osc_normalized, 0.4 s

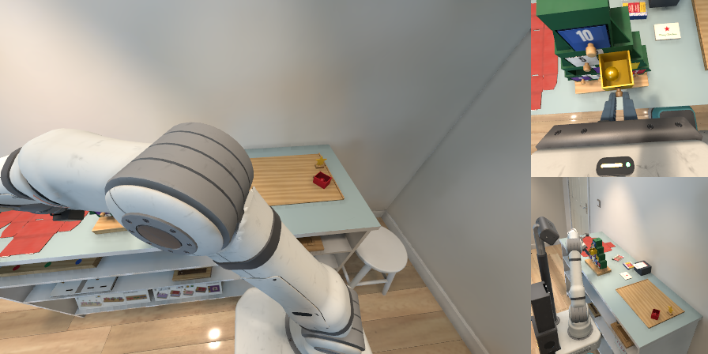R 341 546 192, 50 0 -87, 2 -100 2, 11. Base. Camera 5 142 584, 72 -7 -69, -9 -100 0

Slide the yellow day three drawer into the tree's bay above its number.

[0.050, 0.002, -0.002, 0.000, 0.000, 0.000, 1.00, 0.000, 0.000, 0.000]
